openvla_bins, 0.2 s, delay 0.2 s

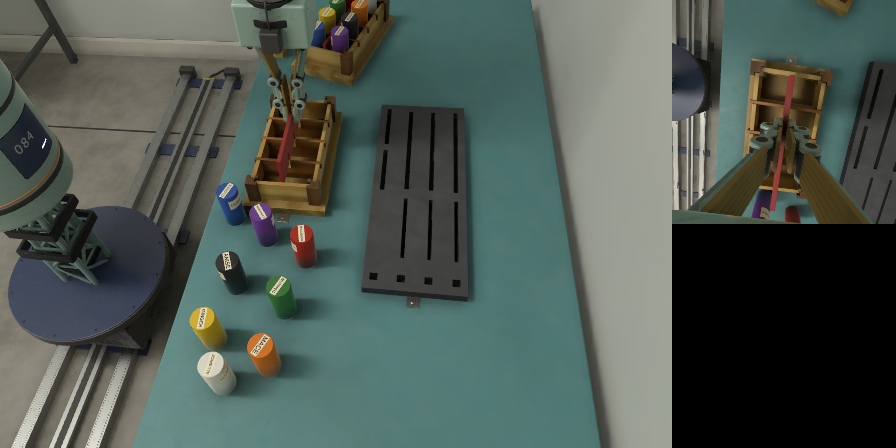R -85 -223 986, 6 58 81, 99 7 -12, 5. Camera 775, -5 -57 -82

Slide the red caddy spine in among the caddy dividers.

129 130 132 128 128 128 0
